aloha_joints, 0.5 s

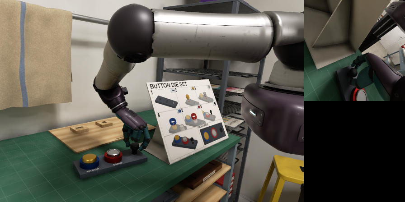R joints -21 93 -66 76 59 91 134, 457 -146 54, 0 0 -100, -100 6 0, 34, tips 14 23 124, 24 72 125, 7 72 125, -10 41 56, -22 41 51. Torso joints 864. Base. Camera 267 502 369, 21 -95 -22, -97 -23 7
[-0.366, 1.617, -1.156, 1.335, 1.025, 1.587, 2.331, 0.35, 0.014, 0.023, 0.124, 0.024, 0.072, 0.125, 0.007, 0.072, 0.125, -0.010, 0.041, 0.056, -0.022, 0.041, 0.051, 0.864, 0.000, 0.000, 0.000]

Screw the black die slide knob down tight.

[-0.659, 1.624, -1.149, 1.603, 0.929, 1.080, 1.630, 0.25, 0.015, 0.027, 0.124, 0.023, 0.067, 0.125, 0.006, 0.068, 0.125, -0.010, 0.040, 0.066, -0.021, 0.039, 0.060, 0.868, 0.000, 0.000, 0.000]
